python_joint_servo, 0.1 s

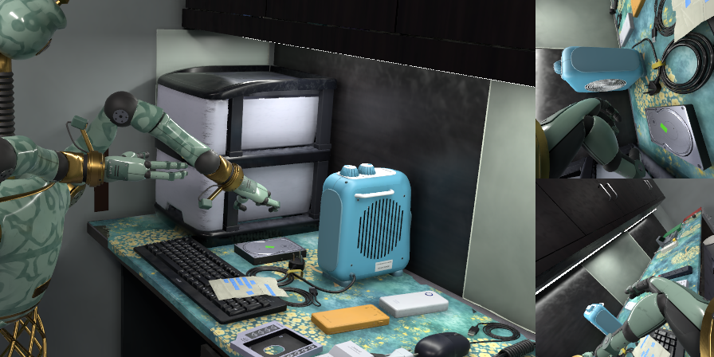R joints 144 27 81 138 44 69 23, 353 56 302, 41 91 -4, 91 -41 -8, 81, tips 13 -10 103, 18 89 104, 3 90 105. L joints 148 -4 -24 101 99 12 -125, 463 387 124, -4 68 -73, -100 -9 -3, 33, tips 13 -8 92, 12 -71 93, 5 -36 62. Torso joints 553. Camera 828 -1213 630, -20 95 -25, 97 22 5
right.servo_j([2.517, 0.468, 1.417, 2.402, 0.761, 1.203, 0.396])
right.gripper.move(0.081)
right.move_thumb(0.013, -0.010, 0.103)
right.move_index(0.018, 0.089, 0.104)
right.move_middle(0.003, 0.090, 0.105)
left.servo_j([2.578, -0.075, -0.423, 1.760, 1.722, 0.218, -2.182])
left.gripper.move(0.033)
left.move_thumb(0.013, -0.008, 0.092)
left.move_index(0.012, -0.071, 0.093)
left.move_middle(0.005, -0.036, 0.062)
torso.move(0.553)

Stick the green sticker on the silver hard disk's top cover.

right.servo_j([2.516, 0.468, 1.417, 2.401, 0.761, 1.202, 0.395])
left.servo_j([2.665, -0.120, -0.374, 1.854, 1.749, 0.257, -2.191])
left.move_index(0.013, -0.072, 0.092)
left.move_middle(0.005, -0.037, 0.062)
